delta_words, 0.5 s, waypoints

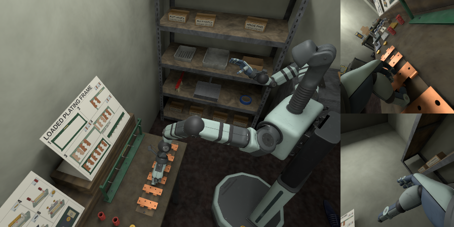R 388 768 1116, -92 -17 -35, -27 -37 89, 81, tips 13 -10 103, 18 89 104, 3 90 105, -11 90 102. L -78 1093 552, -3 100 1, 29 0 96, 25, tips 13 -13 91, 13 -65 92, 5 -37 62, -9 -33 56. Base. Camera 1103, 0 73 69, 100 1 0

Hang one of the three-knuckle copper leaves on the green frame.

R right 0 L right 0 close 16t500496499i500506498m500500497r500500497 B500500500
